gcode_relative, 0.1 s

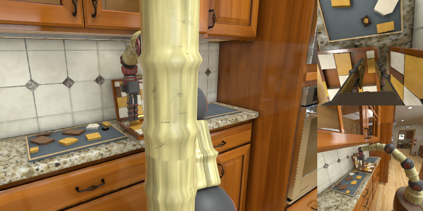R 627 -382 56, 1 0 -100, 93 -38 1, 33. Base. Camera -121 322 351, 61 -76 -23, -78 -63 -2

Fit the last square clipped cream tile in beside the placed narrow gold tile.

G91 G1 X6.7 Y14.9 Z1.2 A0.0 B0.0 C-2.6 S45.2
